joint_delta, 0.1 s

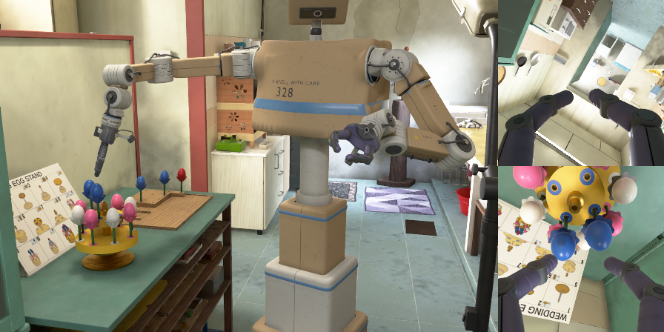R joints 86 50 -88 63 -75 -17 51, 506 -510 317, 25 -21 -95, 64 77 0, 50, tips 0 -34 146, 0 33 147. L joints 7 40 -24 128 25 -48 -33, 517 327 467, 99 4 -13, -10 85 -52, 16, tips 0 16 146, 0 -16 147. Torso joints 692. Base. Camera 1532 763 691, -81 -55 -23, -56 83 -1

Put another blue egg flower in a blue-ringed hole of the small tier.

R503511501511500504483499t500500500i500500500 L501499500499499499500500t500500500i500500500 B500500500
